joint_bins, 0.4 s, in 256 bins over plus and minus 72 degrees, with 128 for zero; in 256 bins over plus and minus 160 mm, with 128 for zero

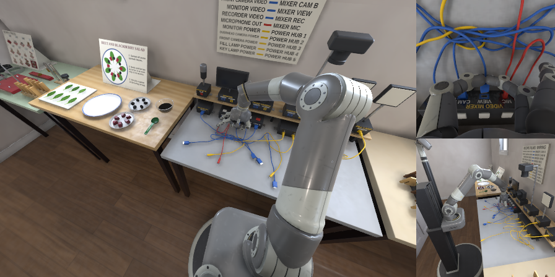R joints 6 40 30 93 -40 57 -65, 655 175 26, 10 3 -99, 10 99 4, 0, tips 0 -12 158, 30 114 165, 0 9 160, -30 115 165. Torso joints 658. Base. Head 16 52. Camera 12 178 701, 59 17 -79, 28 -96 0

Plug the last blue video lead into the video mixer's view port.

129 128 129 128 129 128 126 1 128 130 126 128 127 129 128 126 126 128 127 129 128 128 128 128 128 128
